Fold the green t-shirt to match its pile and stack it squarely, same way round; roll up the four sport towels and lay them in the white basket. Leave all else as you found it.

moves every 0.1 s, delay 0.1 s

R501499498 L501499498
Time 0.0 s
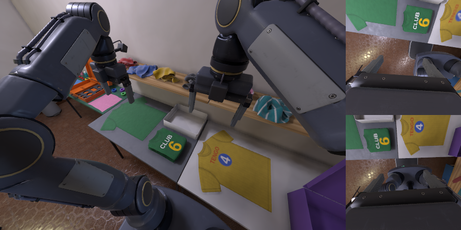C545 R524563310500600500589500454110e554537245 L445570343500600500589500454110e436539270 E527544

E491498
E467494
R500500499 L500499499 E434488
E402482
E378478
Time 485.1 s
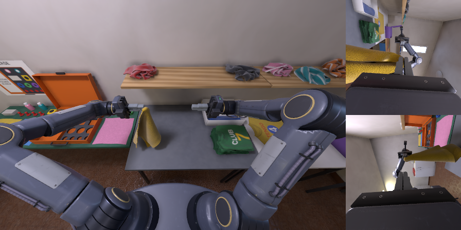C548 R520601351400497500497600499000e576550292 L462601351600497500497400501003e385568284 E500548

hold
hold
hold
hold
hold
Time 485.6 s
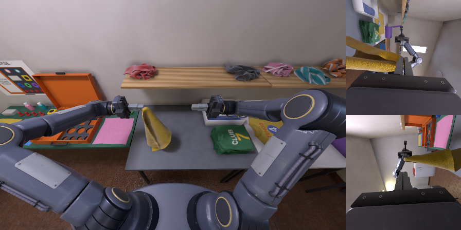C548 R520601351400497500497600499000e576550292 L462601351600497500497400501003e385568284 E500548

hold
hold
hold
hold
hold
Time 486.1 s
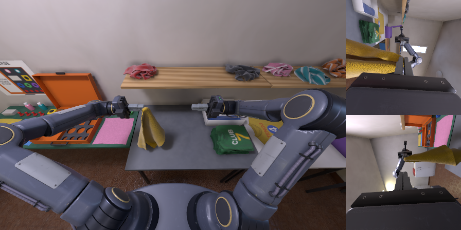C548 R520601351400497500497600499000e576550292 L462601351600497500497400501003e385568284 E500548

hold
hold
hold
hold
hold
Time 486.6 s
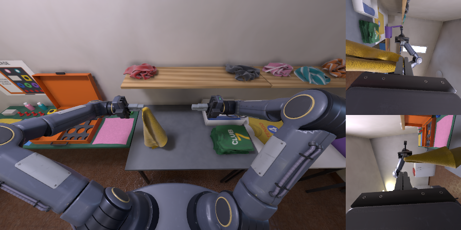C548 R520601351400497500497600499000e576550292 L462601351600497500497400501003e385568284 E500548

hold
hold
hold
hold
hold
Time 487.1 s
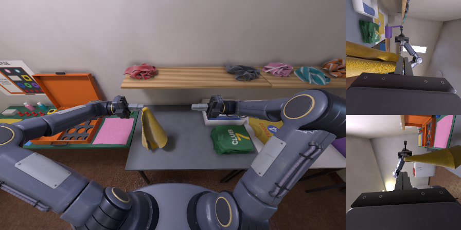C548 R520601351400497500497600499000e576550292 L462601351600497500497400501003e385568284 E500548

hold
hold
hold
hold
hold
